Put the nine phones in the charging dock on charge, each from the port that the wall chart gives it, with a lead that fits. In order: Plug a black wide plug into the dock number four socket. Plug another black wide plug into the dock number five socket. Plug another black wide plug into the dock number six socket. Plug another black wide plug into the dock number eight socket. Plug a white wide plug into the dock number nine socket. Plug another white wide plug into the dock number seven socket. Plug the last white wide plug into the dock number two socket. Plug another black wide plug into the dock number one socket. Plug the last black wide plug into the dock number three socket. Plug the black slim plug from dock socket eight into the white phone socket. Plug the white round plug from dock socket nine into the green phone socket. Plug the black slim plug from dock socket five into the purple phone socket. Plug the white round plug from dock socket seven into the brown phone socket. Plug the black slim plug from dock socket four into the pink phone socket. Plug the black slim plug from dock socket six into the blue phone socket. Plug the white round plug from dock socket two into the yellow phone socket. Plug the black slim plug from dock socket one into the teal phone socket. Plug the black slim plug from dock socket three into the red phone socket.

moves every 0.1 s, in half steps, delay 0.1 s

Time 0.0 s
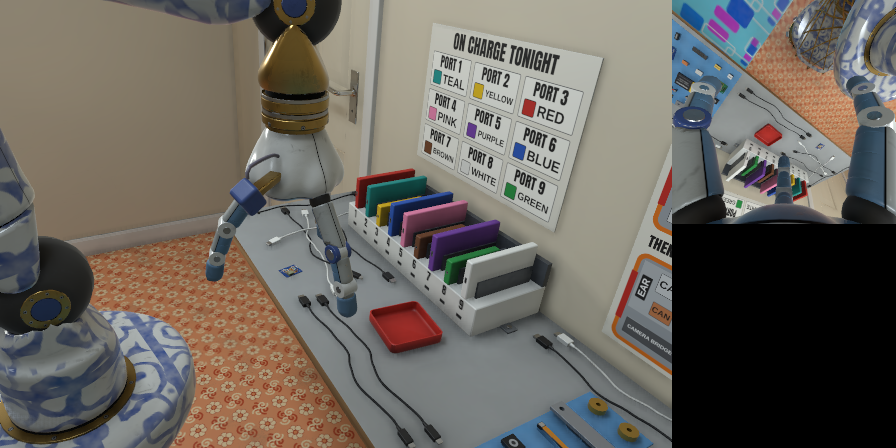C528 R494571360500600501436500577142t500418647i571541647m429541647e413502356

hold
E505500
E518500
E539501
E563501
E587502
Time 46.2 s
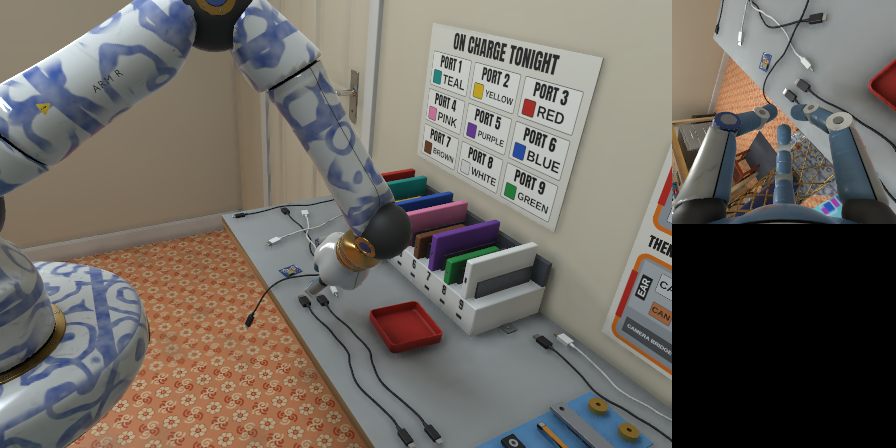C528 R500621429469571563532570436019t500483647i515509646m485509647e469511393

hold
hold
R495518503499502502500t500497500i503501501m497501500
R490536508501502502500
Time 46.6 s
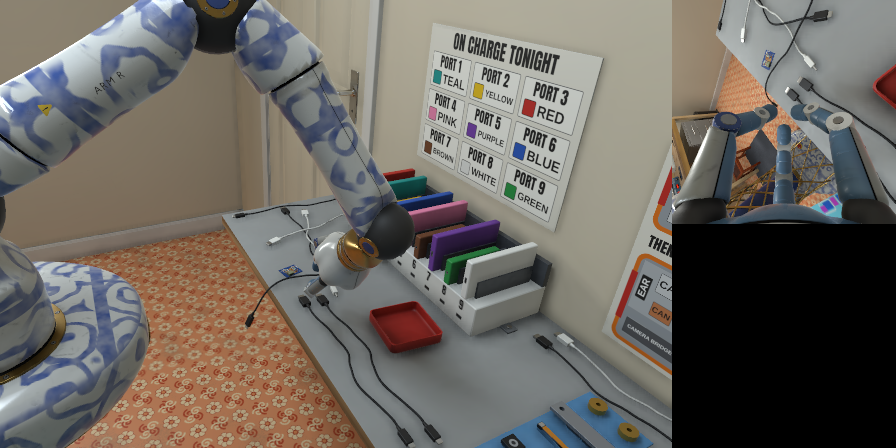C528 R499621429467571563533571437019t500483647i515509646m485509647e470512393

R488544513t500497500i502501500m498501500
R492538516m499501500
R493524511
hold
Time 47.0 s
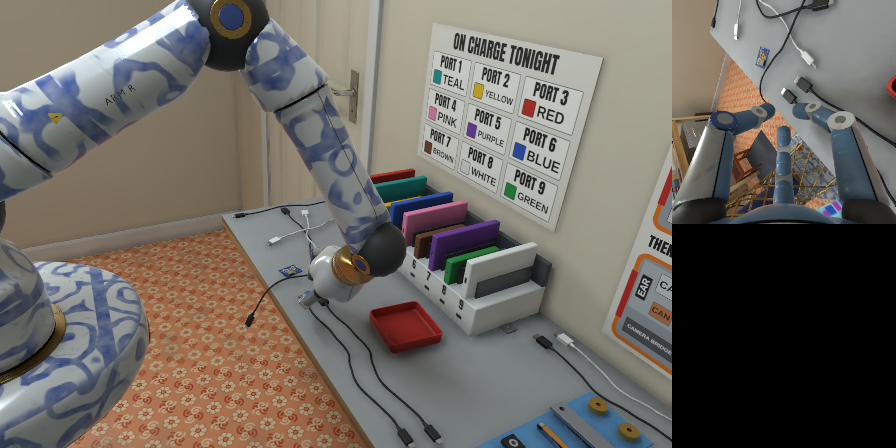C528 R497629431467570563531572438025t500479647i518510647m482510647e473517395

hold
hold
hold
R496506507
R492512516
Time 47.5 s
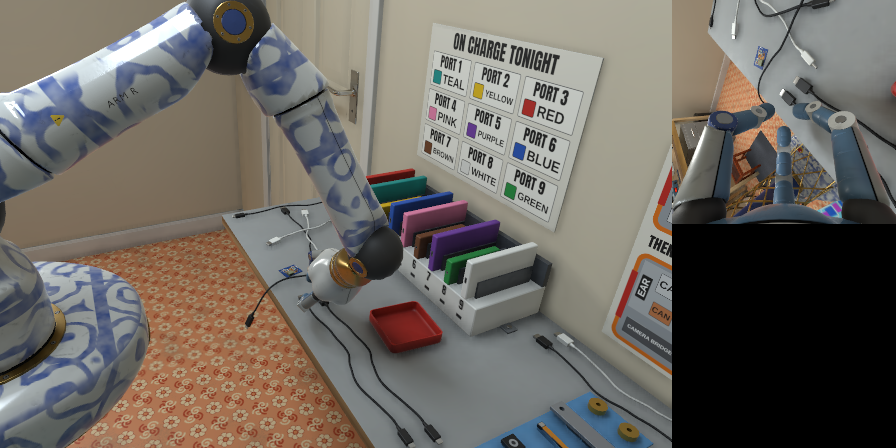C528 R497630432467570564531572438025t500479647i518510646m482510647e473518395

R487520527
R485524533
R485526533500498500500
R487526527
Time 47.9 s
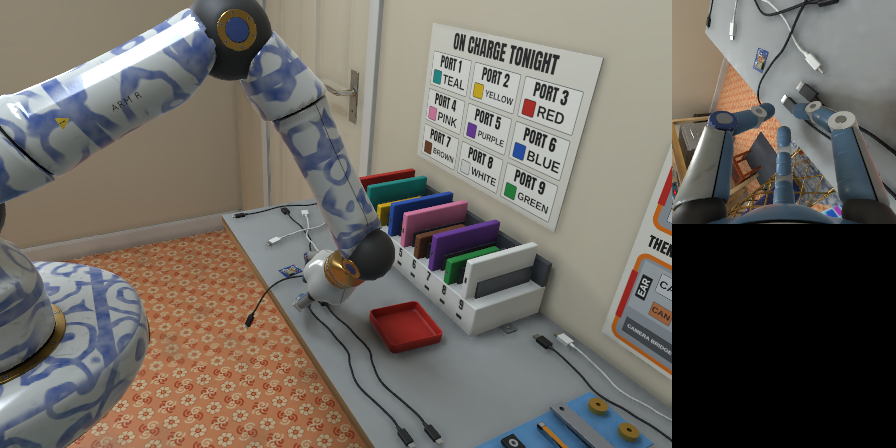C528 R494634437467570563531572438025t500479647i518510646m482510647e473520397

R492522516
R494520507
R497518503
R499516502
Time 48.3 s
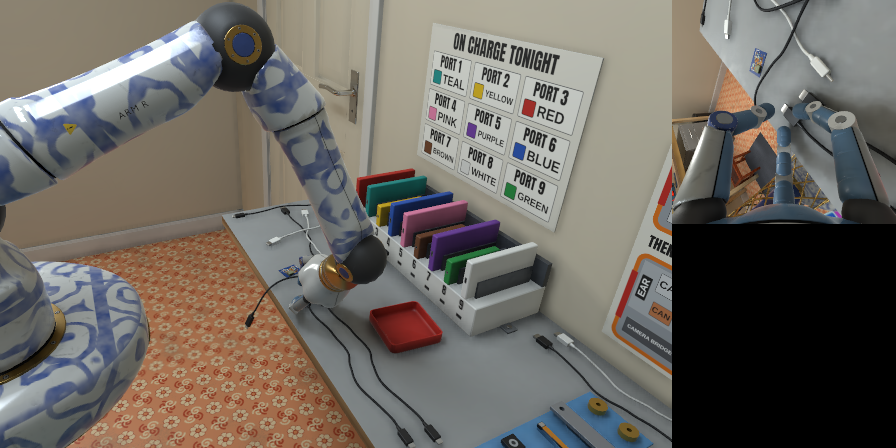C528 R492639441466570563532572438025t500479647i518510646m482510647e473524400

hold
R500506500i503505502
Ri504507503
Ri504508504
Ri505509504
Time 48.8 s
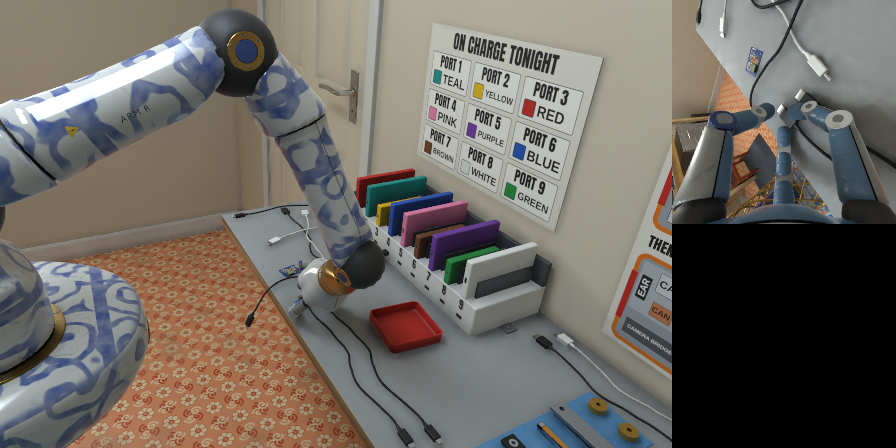C528 R492640441467570563532571438023t500479647i515505645m482510647e474525400

R500498500i505511504
R500490500i506512504
R500484500i506512503
R500482500i506509502
R500488500
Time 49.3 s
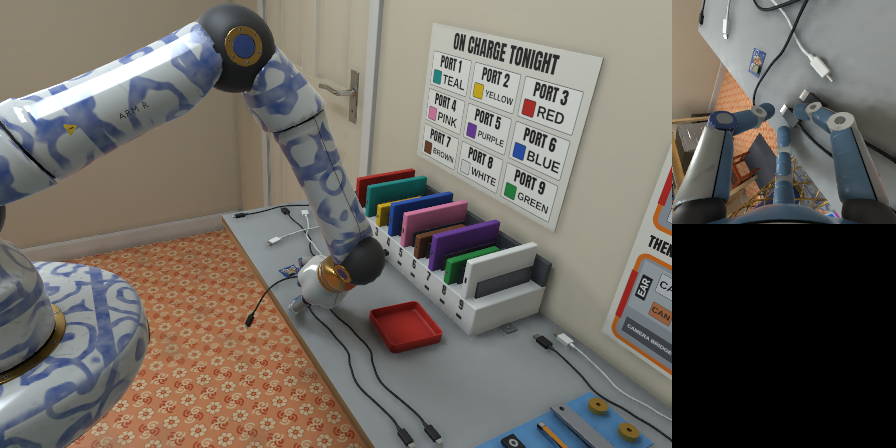C528 R492638441467570563532571438027t500479647i518513648m482510647e473524400

Ri499496499
Ri497494498
Ri497494498
Rt500503500i496496499m503499500
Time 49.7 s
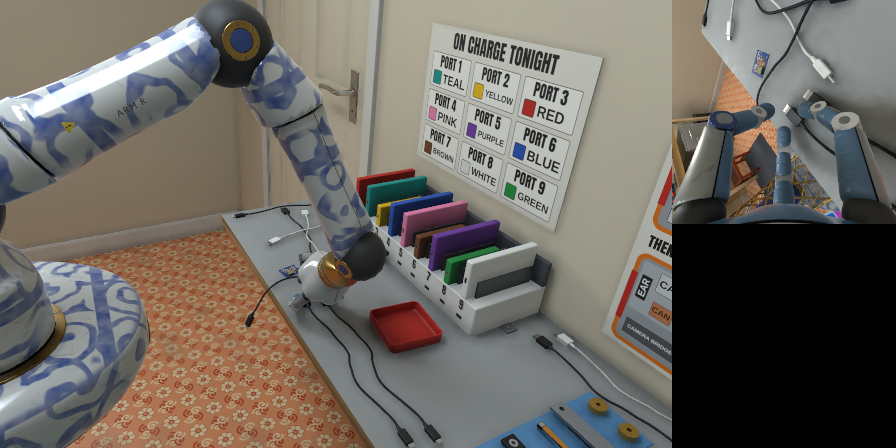C528 R492637441466570563532571438028t500479647i520514648m482510647e472523399

R496500509t500509500i492495500m508496500
R491500518t500506500i490494500m505497500
R485498527t500506500i495497500m505497500
R484500531t500502499i499499499m502499499
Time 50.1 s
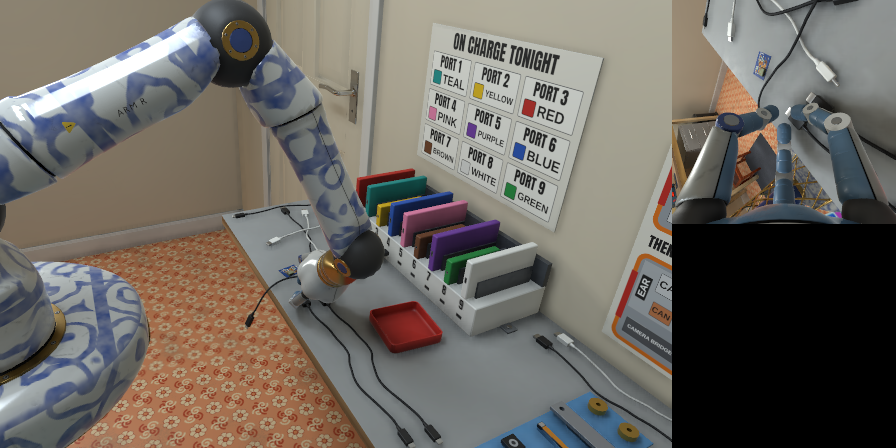C528 R491637443466570563532572438014t500486647i513508647m487508647e472523400

R488506524t500508496i492495495m510494495
R492514514t500502500i498498500m502498500
R497516505t500504498i494496497m506497497
R499516502t500506497i492495495m508495495
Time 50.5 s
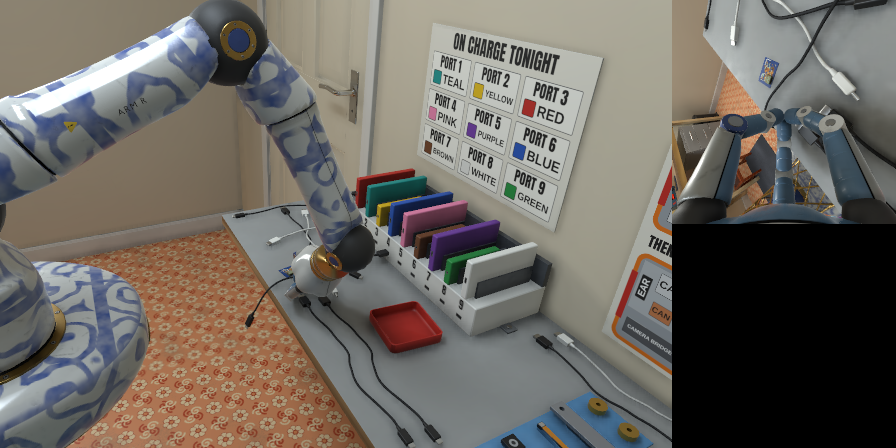C528 R489638448466570563532571438001t500491645i508504645m493504645e471523403

Rt500502498i496498497m504498497
Rt500493501i505503501m495503501
Rt500488502i511507502m489507502
Rt500489502m489506502
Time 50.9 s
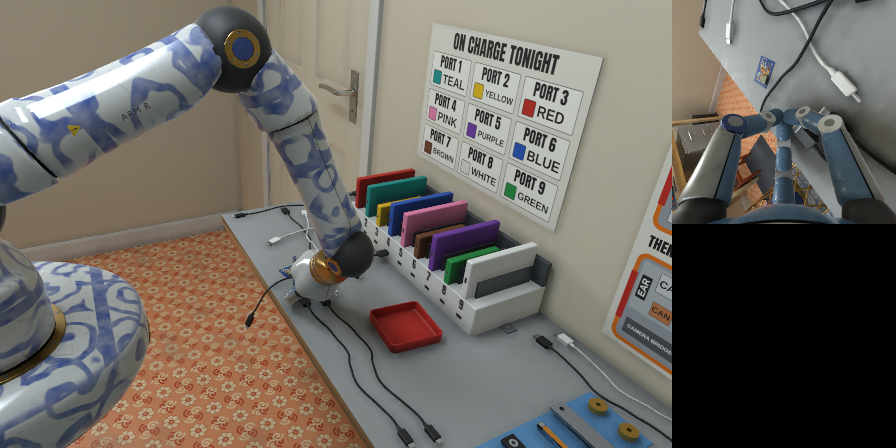C528 R488640448466570563532572438002t500490645i507504644m493504644e471525403

hold
Ri504502501
Ri503502501
R501500498
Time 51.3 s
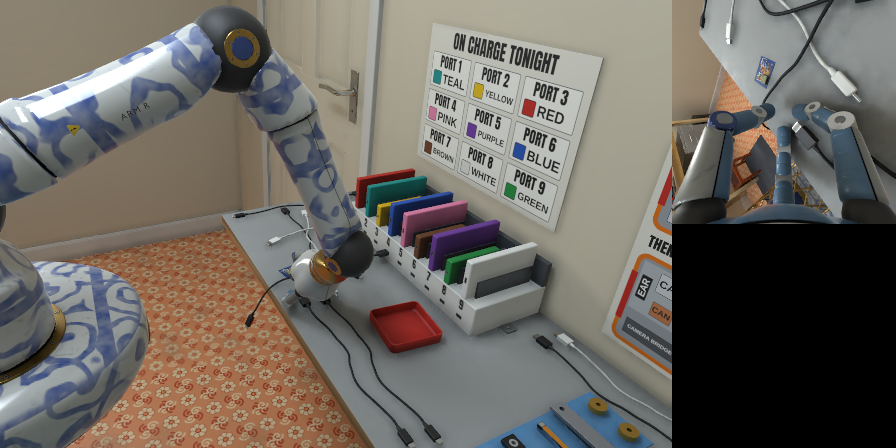C528 R488640448466570563532571438024t500480647i517509646m483510646e471525403

R504500493
R506502487
R508502484i501502501
R509502482
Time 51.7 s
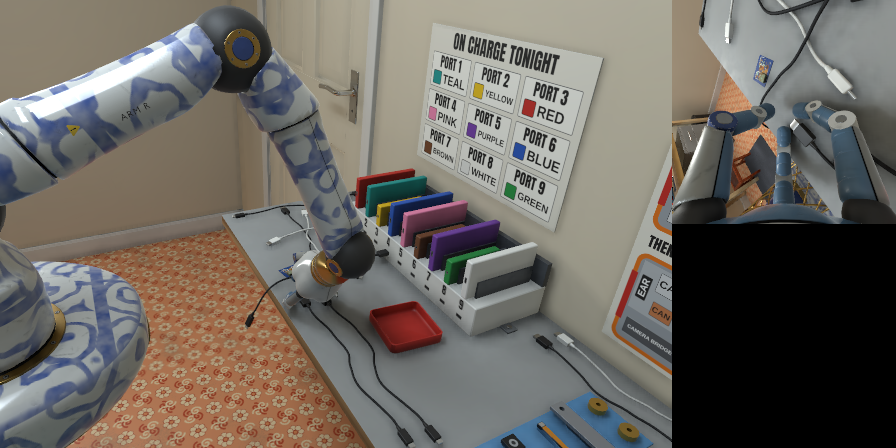C528 R489640447466570563532571438025t500479647i518509646m482510646e472525402

R509500482
R509500482i500504500
R509502482
R508502484i500504500e504506499
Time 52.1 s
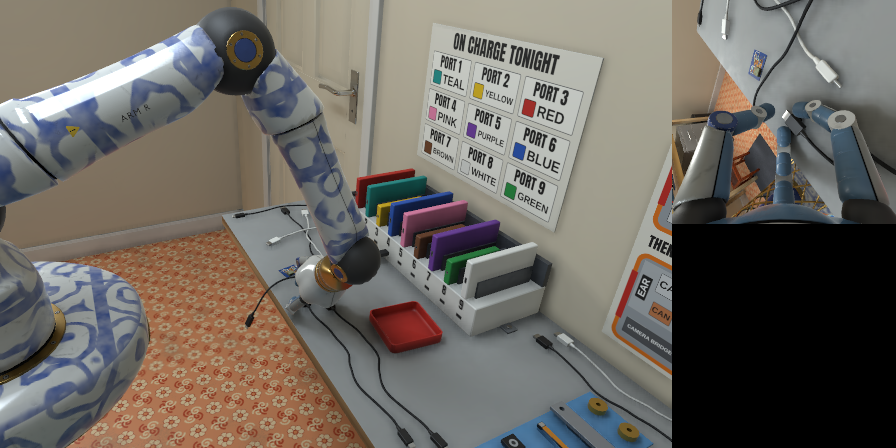C528 R491640443466570563532571438026t500479647i519509647m482510646e473525400

hold
R503502497i500505501
hold
Ri500506501
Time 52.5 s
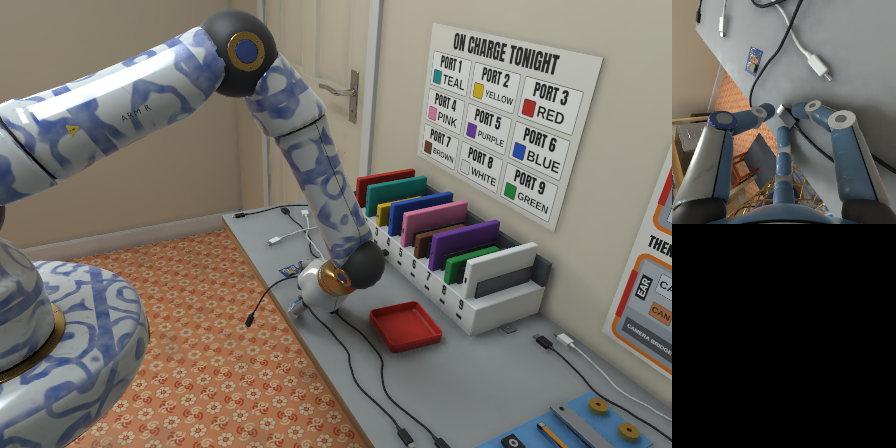C528 R492641441466570563532571438025t500479647i518509646m482510646e474526400

R500502500
Ri501507501
hold
R501502496
R502502494i501508502
R504502493
R503502495
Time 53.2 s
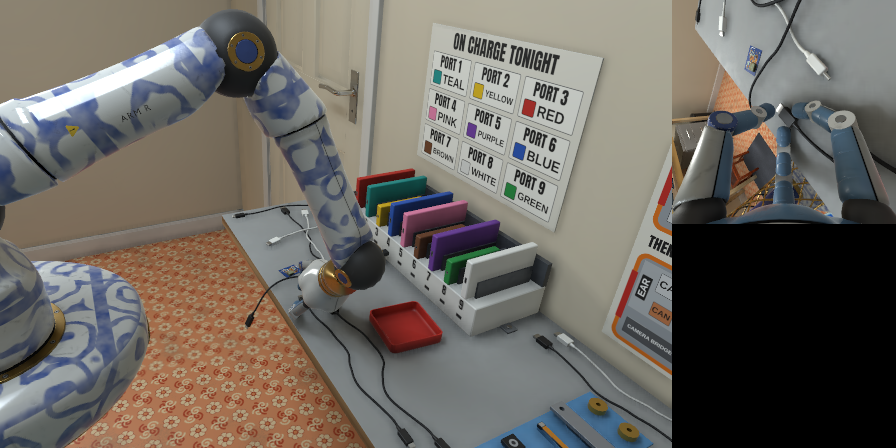C528 R492641440467570563532571438025t500479647i518509646m482510646e474526400

R500502500i500508501
R499502504
R496502507
R496504507i501507501
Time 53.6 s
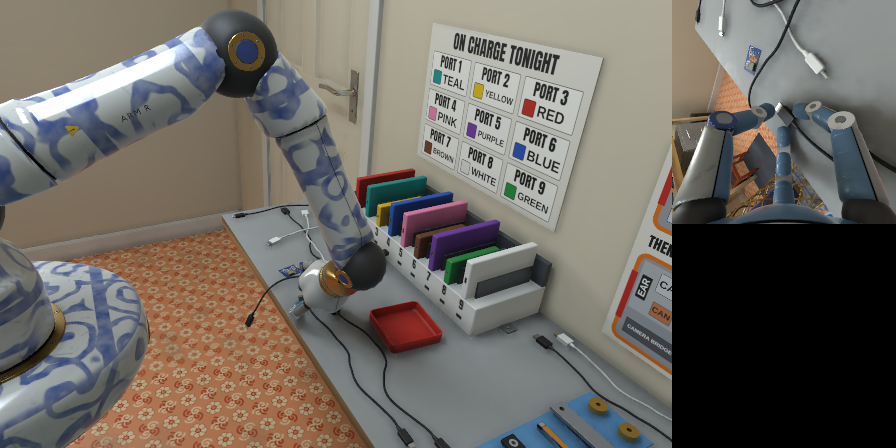C528 R493640440467570563532571438025t500479647i518510647m482510646e474526400

hold
hold
R497502503i503506502
hold
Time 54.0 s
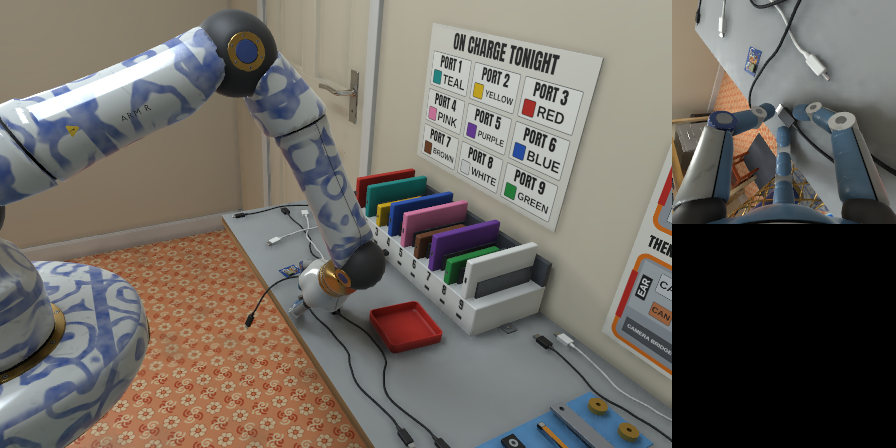C528 R493640441467570563532571438025t500479647i517511646m482510646e474526400

hold
hold
R497502503t500503500i500501501m502499500
Rt500505500i498498501m504498500
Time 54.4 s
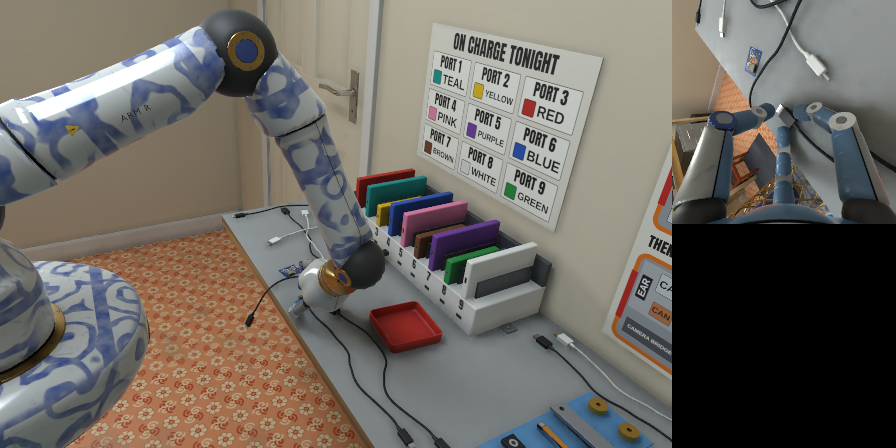C528 R492640441467570563532571438025t500479647i517511646m482510646e474525400

Rt500505500i497497500
Rt500505500i497497500m504498500
Rt500505500i498499500m504498500
Rt500505500i500501500m500501500
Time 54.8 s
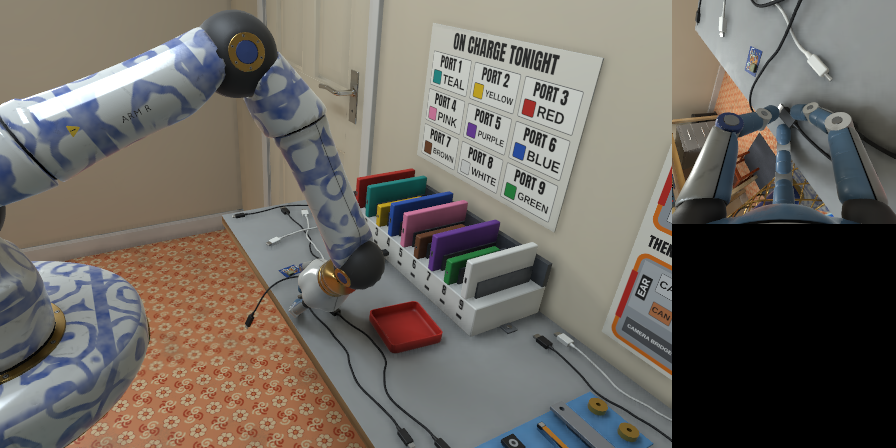C528 R492641441466570563532571438016t500486647i515508647m485508647e474526400

Rt500505500i500501500
Rt500505500
Rt500505500
Rt500501499i498499499m502499499
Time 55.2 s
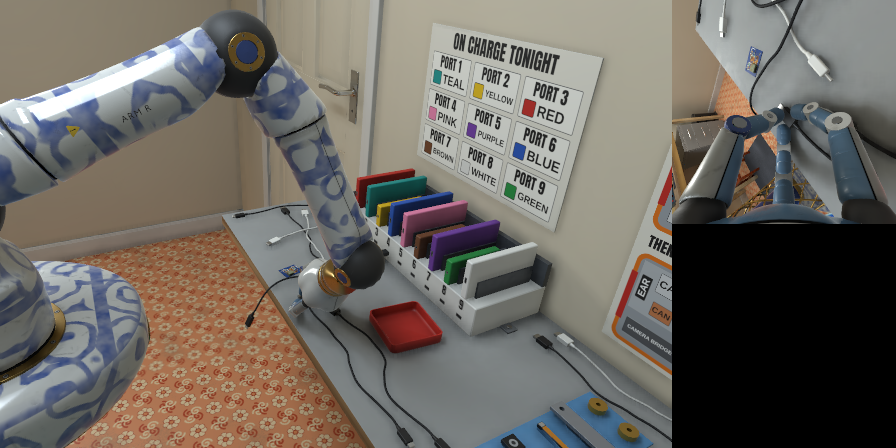C528 R492641441466570563532572438013t500492647i515509647m485508647e474526400

Rt500503498i493496497m507497497
Rt500505496i490495495m510495495
hold
hold
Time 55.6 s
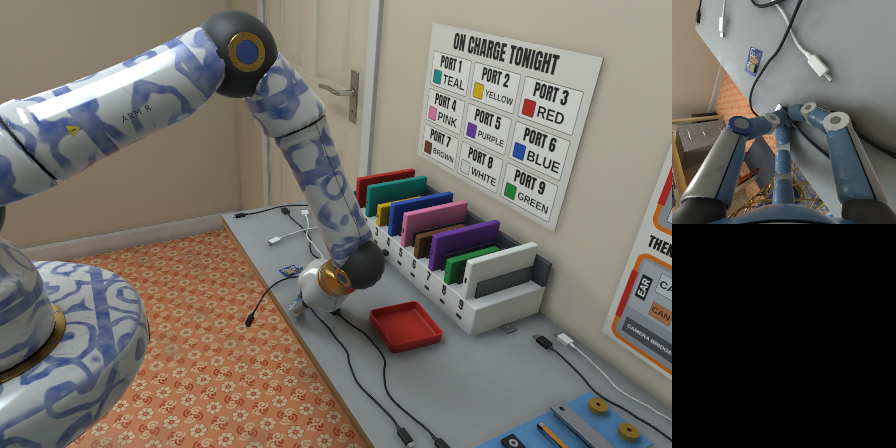C528 R492641441466570563532571438006t500497644i514506646m486506646e474526400

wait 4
R500500500
R500502500
hold
R500502500
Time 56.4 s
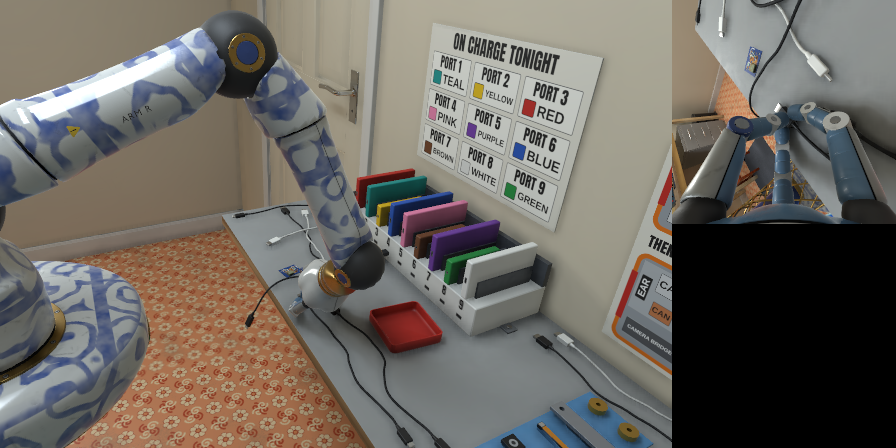C528 R492641441466570563532572438005t500498643i514505645m486506645e474526400

R500502500
R500504500
hold
hold
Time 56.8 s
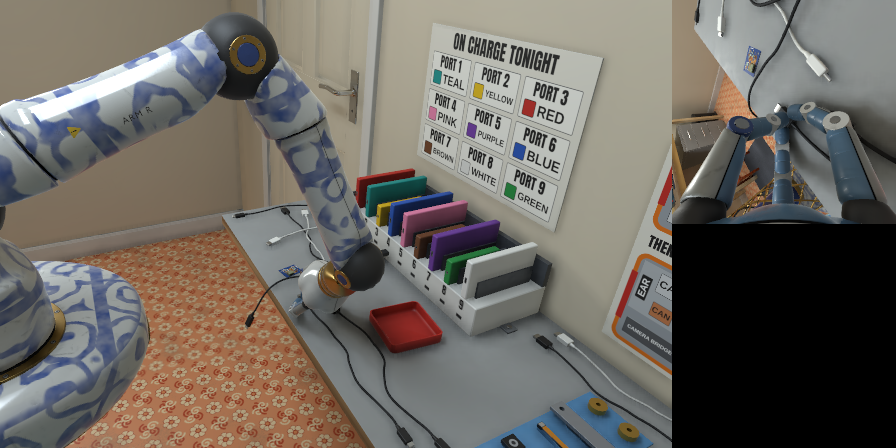C528 R492642441466570563532572438005t500498643i514505645m486505645e474526400

hold
hold
R500494500
R500488500
R500480500
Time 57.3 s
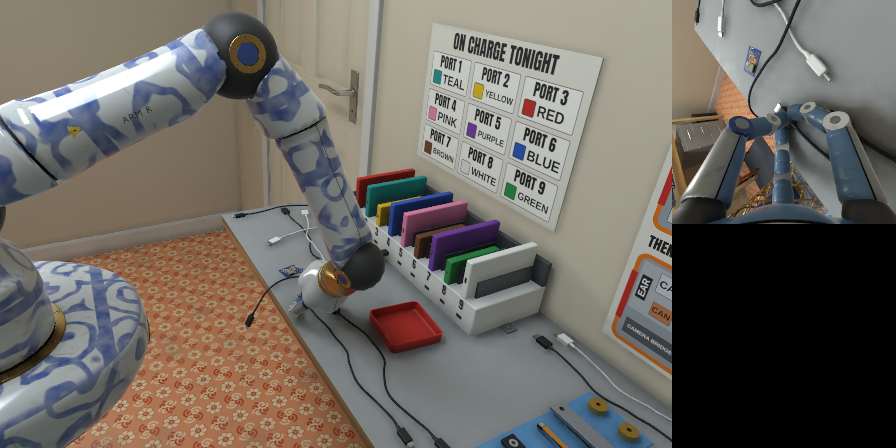C528 R492641441466570563532571438005t500498643i514505645m486505645e474526400

R500476500
R500472500
R500468500
R500468500
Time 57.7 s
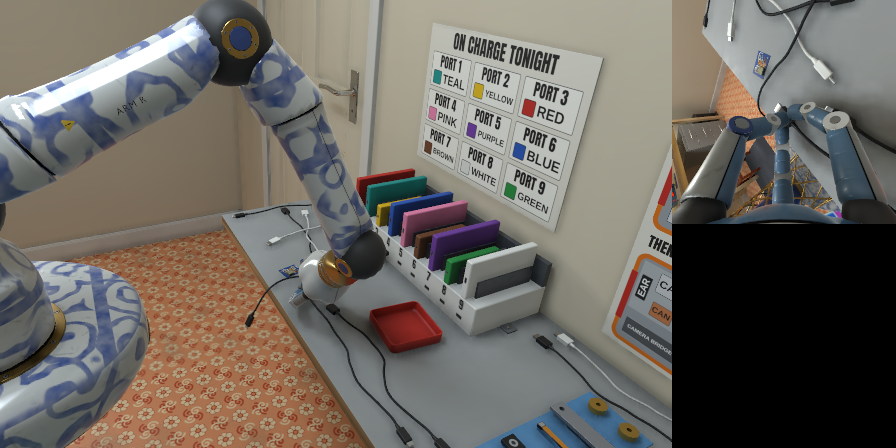C528 R492636441467570563532571438005t500498643i514505645m486505645e472522400

R500470500
R500482500
R500492500
Rm509499497
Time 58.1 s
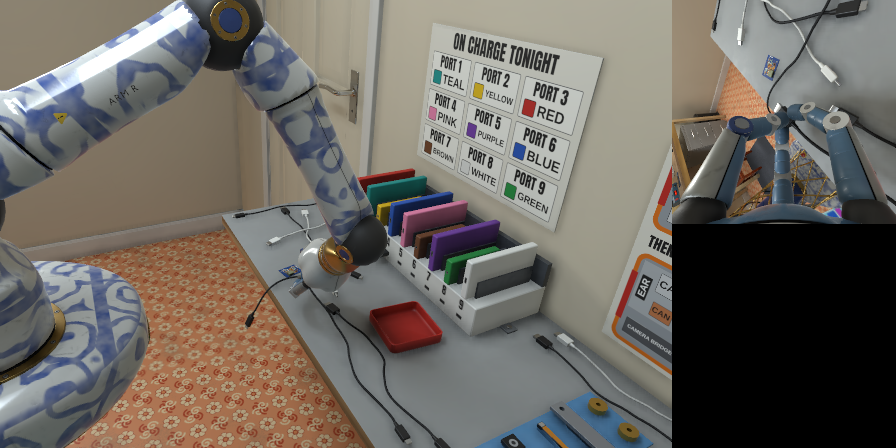C528 R492631441466570563532571438005t500498643i514505645m486505645e470518399

hold
R501498498
R504486493
R508472486
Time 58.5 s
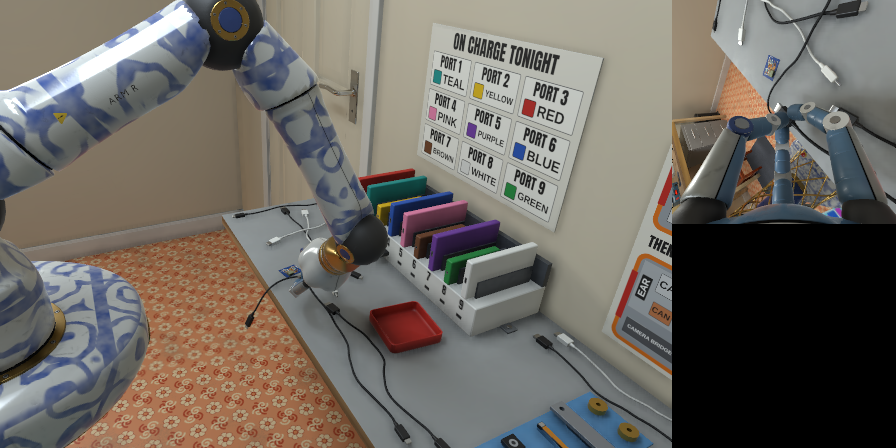C528 R492630441466570563532571438005t500498643i514505645m486505646e470518399

R510462478
R512454476
R513446473
R516438469
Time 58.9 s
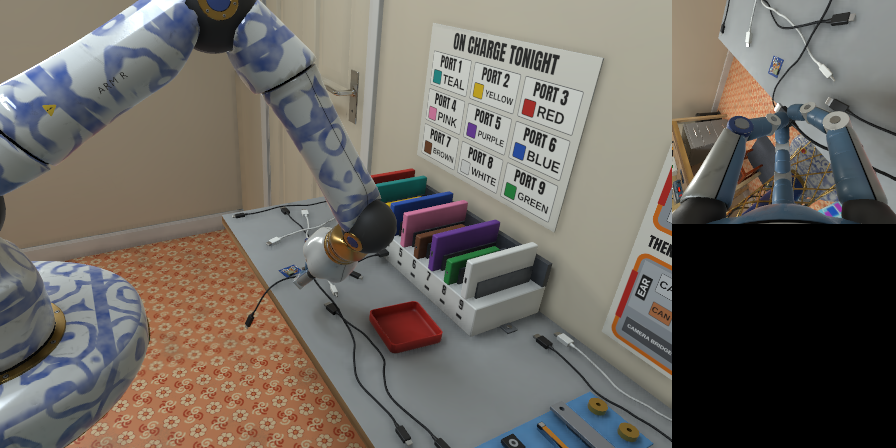C528 R495622436467570563532571438005t500498643i514505645m486505646e468513396

R520428462499502502500
R522418456m509498496
R525410451
R528408448e479464472
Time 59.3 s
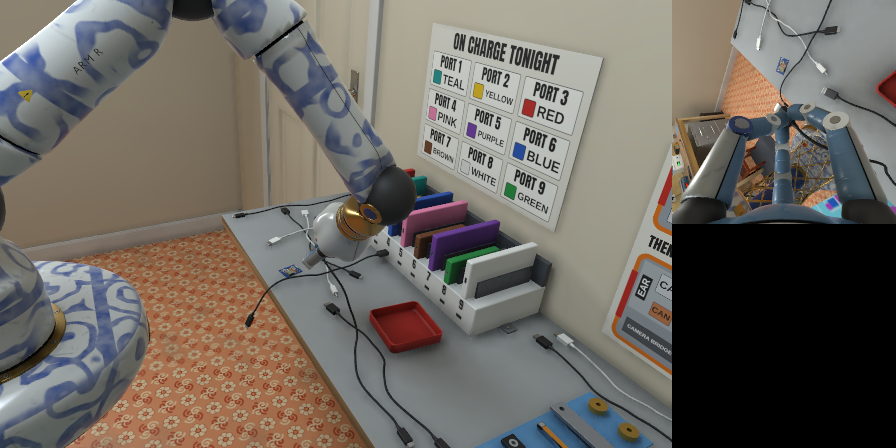C528 R499606428467570563531571437005t500498643i514505645m486505646e465504390

R530410442
R530412440
R531412438i491499496
R533414436
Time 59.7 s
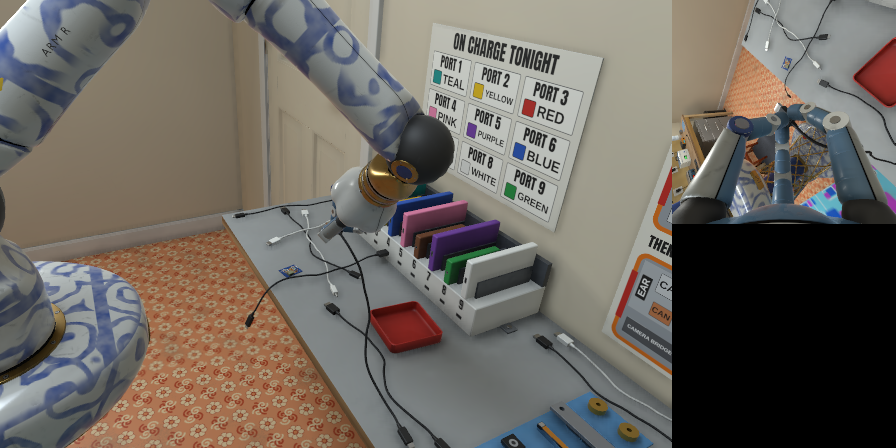C528 R506586416467570563531571437005t500498643i514505645m486505646e460496383

R533414436i491499497
R531418438
R517426453502500501500t500500501
R499434473
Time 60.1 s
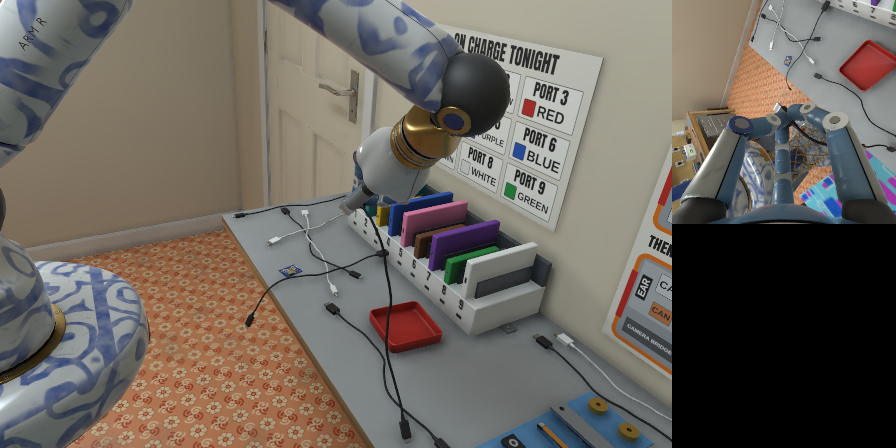C528 R512571404467570563531571437005t500498643i514505646m486505646e459493376

R484446492
R477456502t500500499
R470464513
R461466523
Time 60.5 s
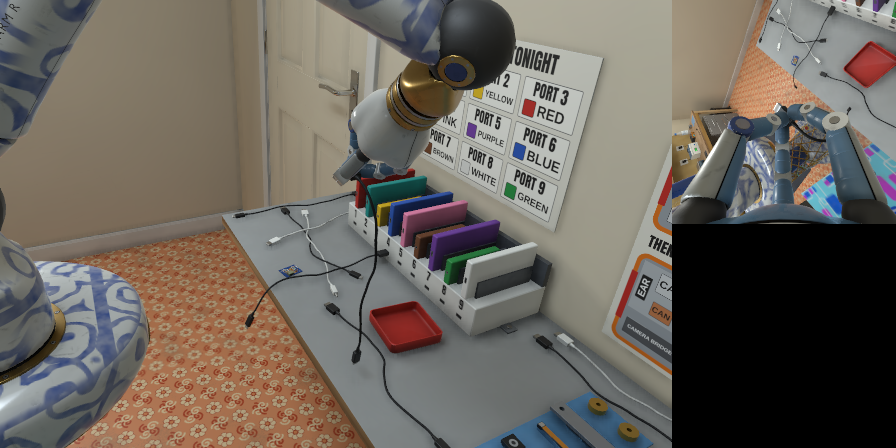C528 R509558401467570564531572438005t500498643i514505646m486505646e454488373

R446474541i492498496m508498496
R431484556
R424492569
R420496576
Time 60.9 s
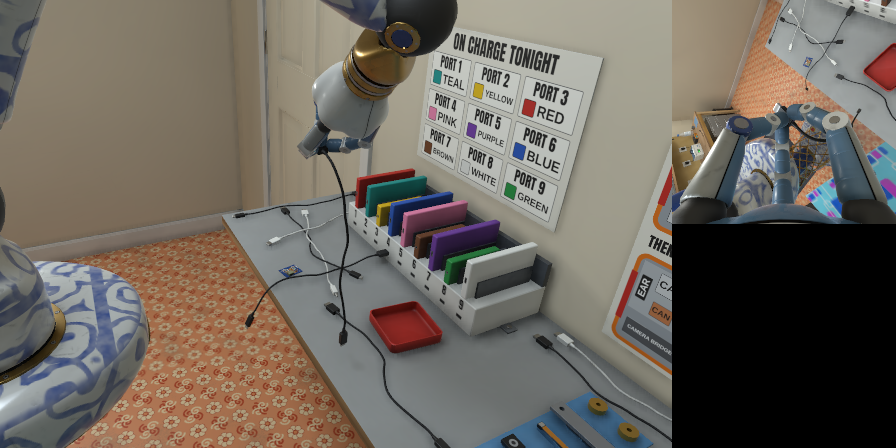C528 R496553410467570564531572438005t500498643i514505645m486505645e443481373

R417500577
R417502577
R420504576500502500500
R424508575500504500500
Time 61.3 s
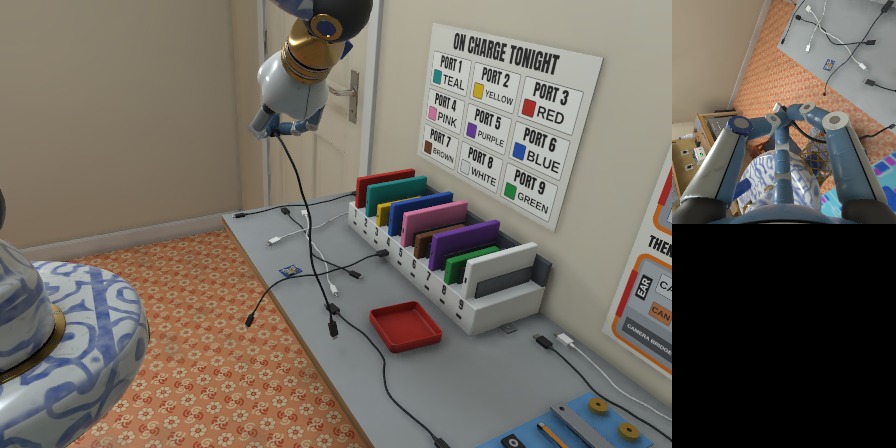C528 R478554427467570563531572437005t500498643i514505645m486505645e429476371

R437520566500510500500
R452534556500516500500t500501500
R463544546500520500500
R471544540500520500500
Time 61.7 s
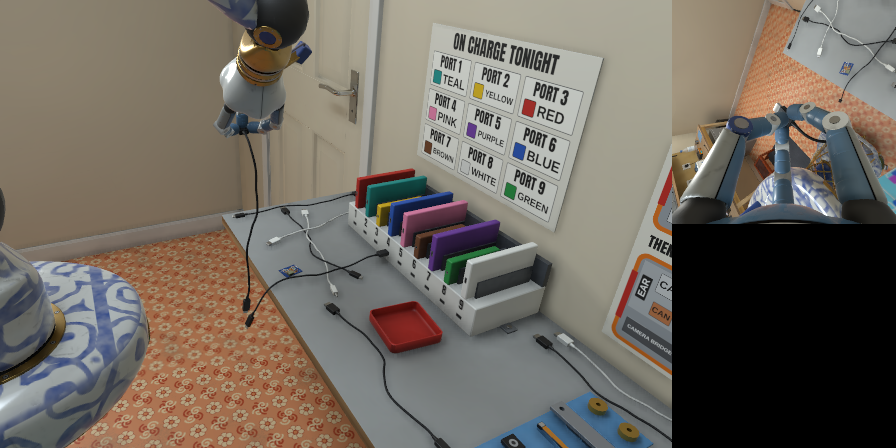C528 R466559440472570566526571435005t500498643i514505645m486505645e421474368

R483528525500514500500
hold
hold
hold
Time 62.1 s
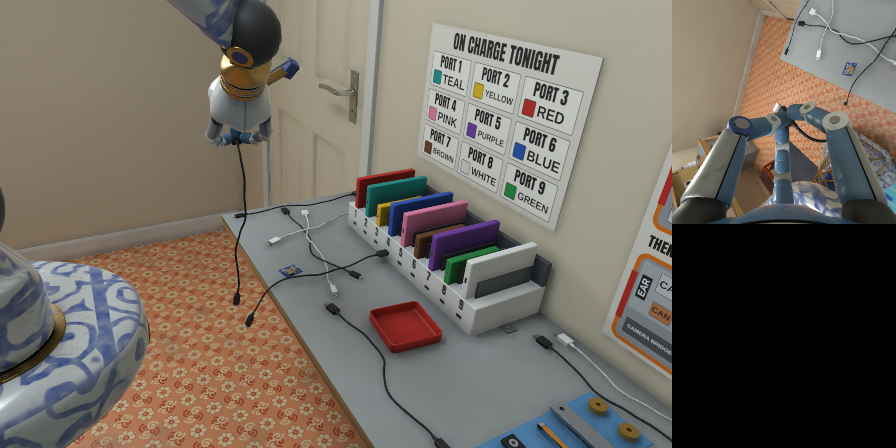C528 R463564444477570567520571433005t500498643i514505645m486505645e420474368

Ri492499497
hold
hold
R496524515500512500500
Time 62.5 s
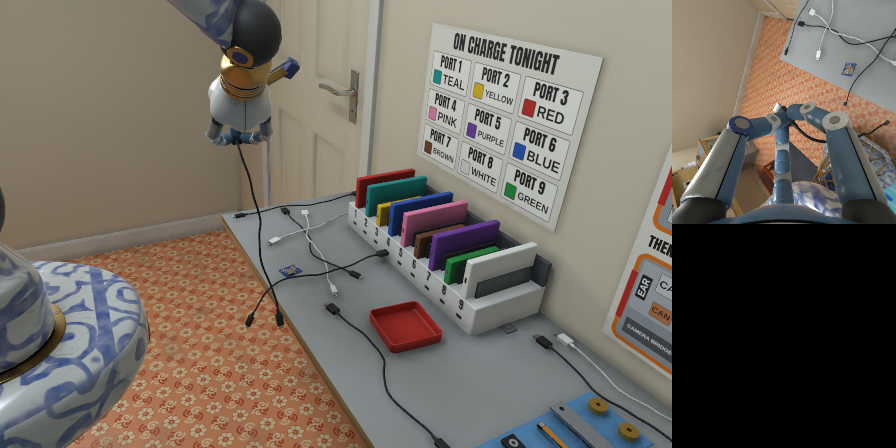C528 R463564444477570567520571433005t500498643i514505646m486505645e420474368

R495548528500524500500
R507560529500534500500
R524562519501538498500
R536560514501540498500
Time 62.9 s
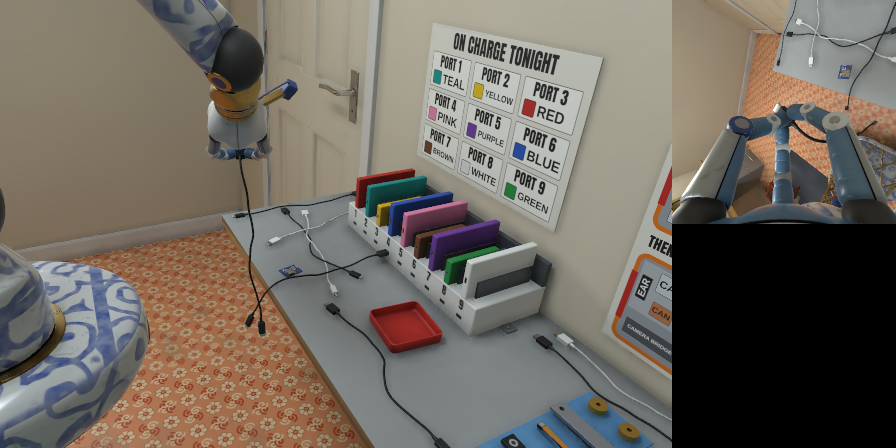C528 R464574449489570570507571430005t500498643i514505646m486505645e421474371

R543554511500542500500e516512540
R547548510498542499500
R551542511499540498500i491499497
R557536513499542498500
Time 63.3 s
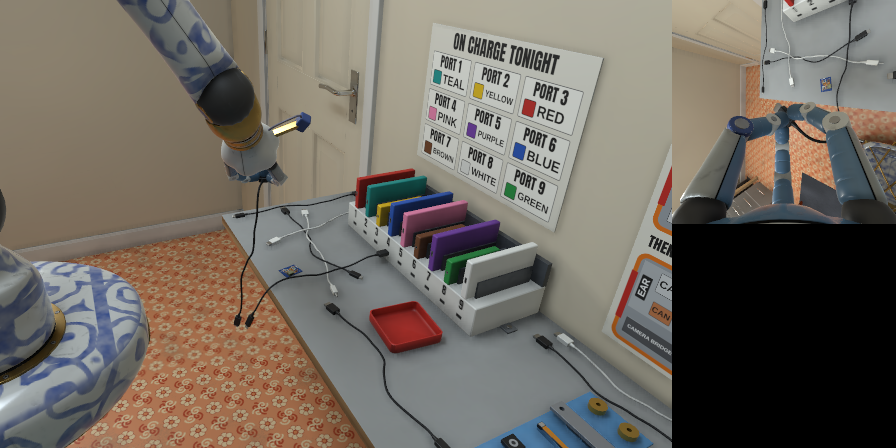C528 R474585452510571570487571430005t500498643i514505646m486505645e425477379

R562530514500542500500
R568526516500540500500i491499496
R576522518501540498500
R581520523499540498500
